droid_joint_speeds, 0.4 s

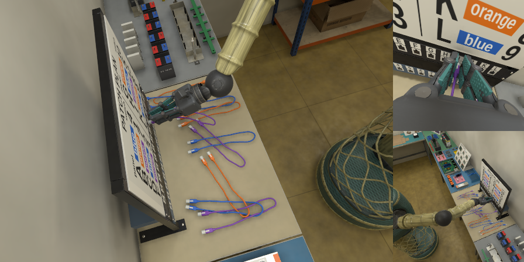R joints 129 41 22 96 12 37 128, 984 -450 1040, 93 -18 -33, -19 -98 0, 13. Torso joints 620. Base. Camera 981 39 1757, -11 -46 -88, -89 43 -12

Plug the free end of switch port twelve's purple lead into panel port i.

[-0.02, -0.01, 0.01, -0.04, 0.00, -0.02, 0.00, 1.00, 0.000, 0.000, 0.000, 0.000]
